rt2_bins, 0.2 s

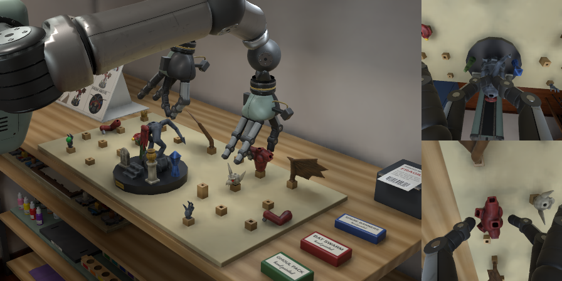R 666 -180 85, 0 0 -100, -100 0 0, 52, tips 0 -35 145, 23 100 131, 0 34 147, -23 96 135. L 530 -5 169, -22 4 -97, -2 -100 -4, 0, tips 0 9 145, 23 -98 133, 0 -8 147, -23 -101 131. Base. Camera -264 -1044 638, 61 69 -39, 75 -66 0

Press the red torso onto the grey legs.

0 127 128 125 128 128 128 150 128 128 128 128 128 128 128 128 128 128 128 128 128 128 128 128 128 128 240 128 128 128 128 128 128 128 128 128 128 128 128 128 128 128
